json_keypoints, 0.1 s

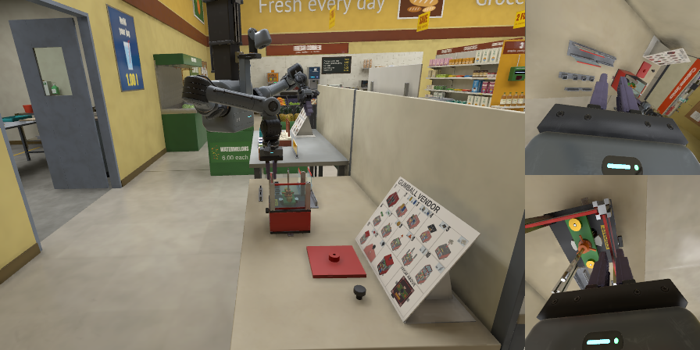R 414 -377 231, 0 0 -100, -90 -43 0, 16. L 405 193 430, 37 -43 -82, 53 -62 57, 20. Base. Camera 895 -1457 631, -41 85 -32, 90 43 -3
{"right": {"points": [414.8, -377.0, 351.2, 430.8, -369.3, 231.1, 398.0, -384.9, 231.3]}, "left": {"points": [361.1, 244.7, 528.6, 416.0, 180.0, 441.4, 394.4, 205.3, 418.4]}, "base": [0.0, 0.0, 0.000]}

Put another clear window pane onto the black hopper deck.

{"right": {"points": [414.7, -359.1, 376.2, 430.6, -351.2, 256.1, 397.7, -366.8, 256.3]}, "left": {"points": [361.2, 244.7, 566.7, 416.0, 180.0, 479.4, 394.4, 205.3, 456.4]}, "base": [-0.1, 0.1, 0.000]}
